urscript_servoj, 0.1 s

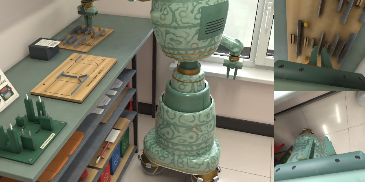R joints 34 -9 142 91 148 79 80, 3 -377 549, 1 1 -100, -87 -50 -1, 30. L joints 87 32 -95 62 113 -90 -2, 602 263 857, 1 0 -100, 86 51 0, 12. Torso joints 313. Base. Camera -1242 1246 1652, 69 -50 -52, -59 -80 -2
servoj([0.5871, -0.1644, 2.4782, 1.5913, 2.5839, 1.3703, 1.3962]) # right
rq_move(185) # right
servoj([1.5213, 0.5537, -1.6605, 1.0761, 1.9797, -1.5712, -0.0349]) # left
rq_move(227) # left
set_torso([0.313])
set_base([0.000, 0.000, 0.0000])

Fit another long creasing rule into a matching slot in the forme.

servoj([1.5202, 0.5598, -1.6610, 1.0855, 1.9756, -1.5670, -0.0323]) # left
set_base([0.000, 0.000, -0.0001])
